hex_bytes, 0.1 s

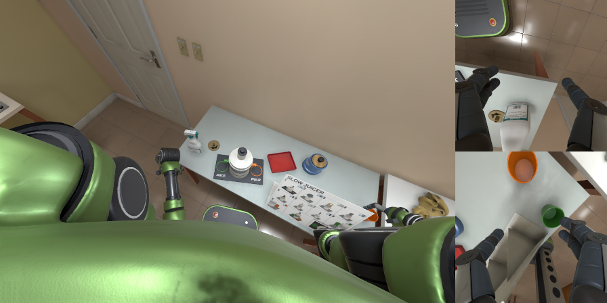R 677 771 24, -1 100 -1, 21 -1 -98, 91, tips 0 -55 146, 12 54 147, -12 53 147. L -324 839 307, 0 100 0, -93 0 37, 103, tips 0 60 146, 12 -60 147, -12 -60 147. Base. Camera 964, 0 90 44, 100 0 0

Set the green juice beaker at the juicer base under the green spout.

7B28C58C780C80E8354698008008008008008008008008008008008008008008002DD800800800800800800800800800800800800
